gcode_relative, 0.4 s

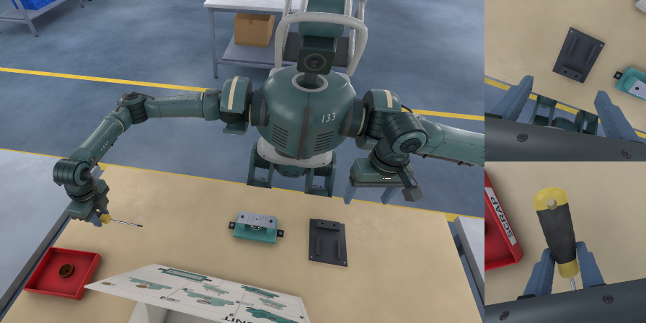R 414 -552 77, 0 -5 -100, -100 0 0, 29. L 329 160 240, 0 0 -100, 18 -98 0, 80. Base. Camera 758 -59 790, -66 -13 -74, -18 98 -1

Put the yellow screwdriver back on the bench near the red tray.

T1 G91 G1 X0.2 Y-1.2 Z-42.7 A-0.1 B0.1 C0.1 S0.3
